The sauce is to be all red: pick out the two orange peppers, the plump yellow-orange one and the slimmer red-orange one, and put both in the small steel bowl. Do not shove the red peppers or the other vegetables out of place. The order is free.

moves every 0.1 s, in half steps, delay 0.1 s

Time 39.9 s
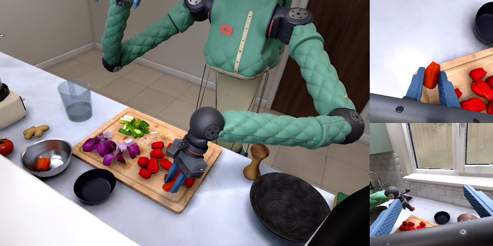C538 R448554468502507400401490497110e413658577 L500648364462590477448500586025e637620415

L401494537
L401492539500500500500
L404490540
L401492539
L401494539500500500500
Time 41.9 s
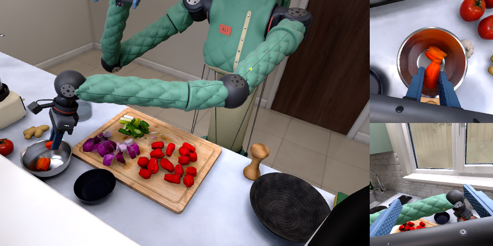C538 R448555468502507400401490497110e413657576 L405648399464591478448500586025e550609439

L501500501
L501516501
L501536504
L501550504
L501552501
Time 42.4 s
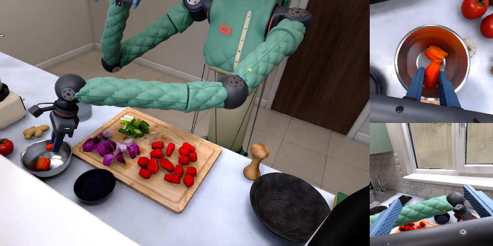C538 R448555468502507400401490497110e413657576 L405653399464591478448500586025e549611440

R504496502 L504548502
L503540503
L503530503
L504520502500500500511
L504510502
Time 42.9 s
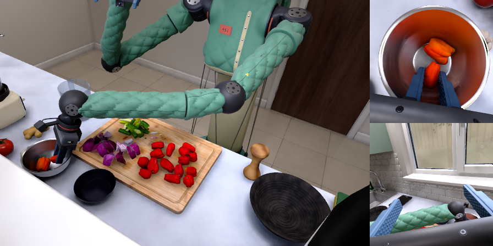C538 R448555468502507400401490497110e413657576 L405666399464591478448500586025e548616442

hold
hold
hold
hold
L505470503
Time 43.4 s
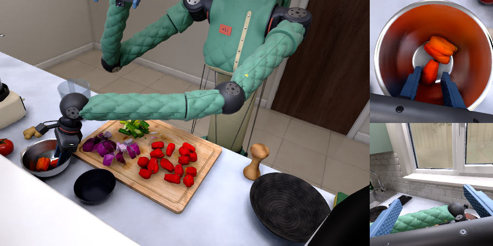C538 R448555468502507400401490497110e413657576 L405667399464591478448500586036e548617442

L508444503
L512422505e489476502
L515412508500500500509
L522404513
L530398519500500500540
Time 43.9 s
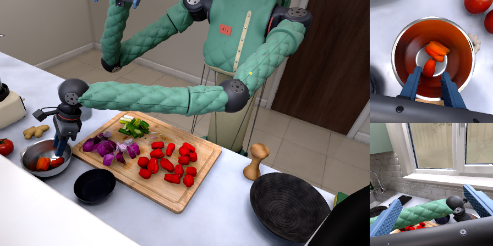C538 R448554468502507400401490497110e413657577 L406653400464591478448500586036e551612439

L541404525500500500540
L552410531500500500540
L556422533501500499525
L553434533
L548444530
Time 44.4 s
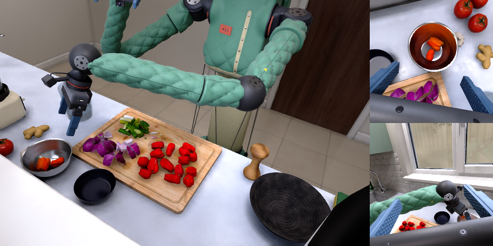C538 R448555468502507400401490497110e413657577 L416631406464590477448501585110e562604430

L537458523
L523474514
hold
hold
L503498503
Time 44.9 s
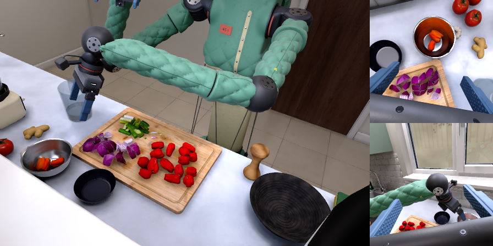C538 R448554468502507400401490497110e413657577 L425620411464591478448500585110e568602427

hold
hold
L504496502
L505496503
hold
hold
